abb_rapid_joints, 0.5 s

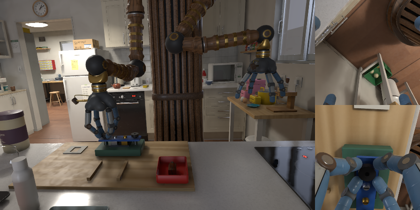R joints 13 1 1 100 0 -100 -148, 530 -354 945, 0 0 -100, -70 72 0, 34, tips 0 -27 179, 27 0 179, 0 27 179, -26 0 179. L joints -64 47 130 132 -35 -96 9, 338 381 1044, 0 0 -100, 0 -100 0, 195, tips 0 110 179, 110 0 179, 0 -110 179, -110 0 179. Torso joints 665. Camera 1289 -91 1231, -97 -4 -22, -3 100 -5
T_ROB_R: MoveAbsJ [13.1,0.8,1.1,99.6,0.0,-100.4,-148.2], vmax, fine, tool0;
T_ROB_R: g_MoveTo 33.7;
T_ROB_R: Set_thumb [0.0,-26.6,178.5];
T_ROB_R: Set_index [27.0,0.1,178.6];
T_ROB_R: Set_middle [0.1,26.8,178.7];
T_ROB_R: Set_ring [-26.4,-0.1,179.0];
T_ROB_L: MoveAbsJ [-64.0,47.1,129.6,131.6,-34.5,-95.8,9.4], vmax, fine, tool0;
T_ROB_L: g_MoveTo 195.4;
T_ROB_L: Set_thumb [0.0,109.7,178.8];
T_ROB_L: Set_index [109.8,0.0,178.8];
T_ROB_L: Set_middle [0.0,-109.8,178.8];
T_ROB_L: Set_ring [-109.8,0.0,178.8];
Set_torso [664.8];

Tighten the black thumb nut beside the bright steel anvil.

T_ROB_R: MoveAbsJ [13.1,0.6,0.9,99.6,-0.2,-99.8,-161.6], vmax, fine, tool0;
T_ROB_R: g_MoveTo 10.7;
T_ROB_R: Set_thumb [0.0,-16.9,174.7];
T_ROB_R: Set_index [13.2,0.2,172.5];
T_ROB_R: Set_middle [0.1,12.8,172.8];
T_ROB_R: Set_ring [-11.6,-0.2,172.2];
